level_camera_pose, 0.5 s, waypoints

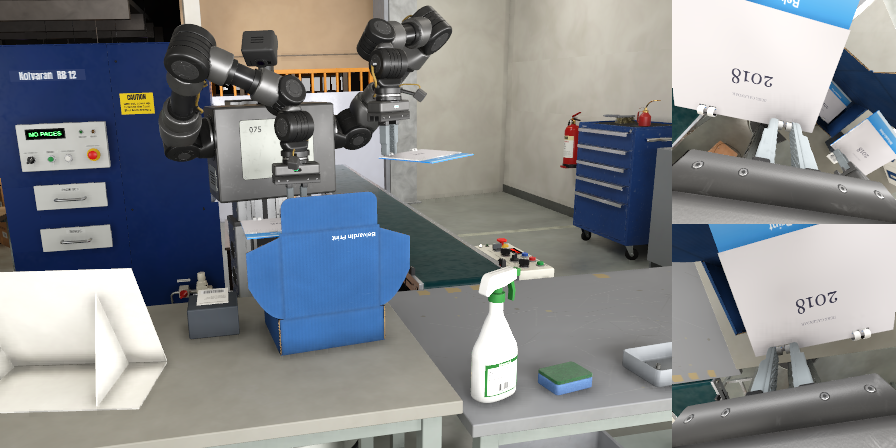R -104 303 1424, -1 100 0, -97 -1 -25, 18. L 127 164 1480, 0 100 0, -70 0 -72, 18. Base. Camera 626, -1 23 97, 100 3 0
R474576606499600500403499475018 L532541620500600500430500428018 B500500500

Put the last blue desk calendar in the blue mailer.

R491602610500600500403500475000 L532541620500600500431500428000
